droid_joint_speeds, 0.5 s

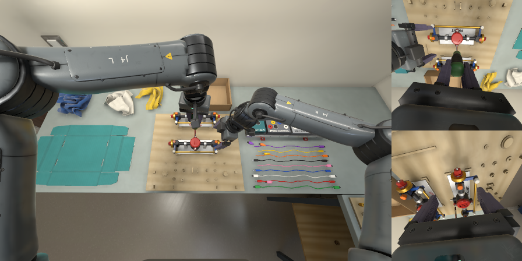R joints 82 40 -96 103 -63 1 62, 466 -103 135, 0 34 -94, -100 1 0, 94. L joints 113 7 -109 89 -74 22 162, 488 2 278, 1 0 -100, 17 99 0, 28. Torso joints 674. Base. Head 0 66. Camera 219 0 764, 41 0 -91, 0 -100 0

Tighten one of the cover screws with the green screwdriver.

[0.00, 0.00, 0.00, 0.01, 0.00, 0.00, 0.00, 0.00, 0.07, -0.03, -0.15, 0.04, 0.18, 0.07, -0.79, 1.00, -0.001, 0.000, 0.000, 0.000, 0.00, 0.00]
